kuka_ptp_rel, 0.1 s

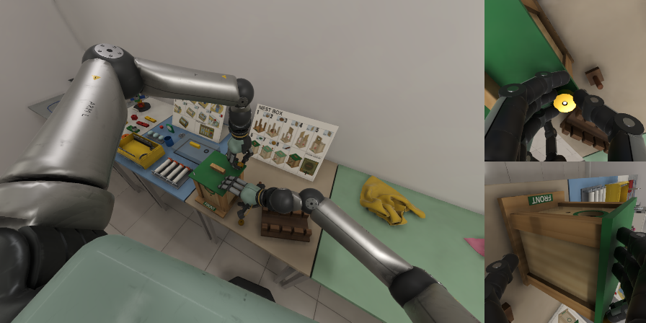R joints 37 21 -64 106 -42 -26 50, 440 179 143, 17 80 -57, 11 56 82, 109, tips 0 -64 145, 23 63 147, 0 63 147, -23 63 147. L joints 107 31 -118 94 -71 13 -78, 561 193 204, 0 1 -100, 65 -76 -1, 17, tips 0 18 144, 23 -5 145, 0 -17 147, -23 -12 147. Torso joints 805. Base. Head 20 48. Camera 127 26 729, 63 22 -75, 34 -94 0

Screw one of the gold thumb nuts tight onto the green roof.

R: PTP_REL {A1 0.03, A2 0.01, A3 0.03, A4 0.08, A5 -0.07, A6 -0.03, A7 0.09}
R: GRIP(94.3)
L: PTP_REL {A1 0.62, A2 -0.24, A3 -0.84, A4 0.23, A5 0.63, A6 0.42, A7 -2.15}
L: GRIP(2.2)
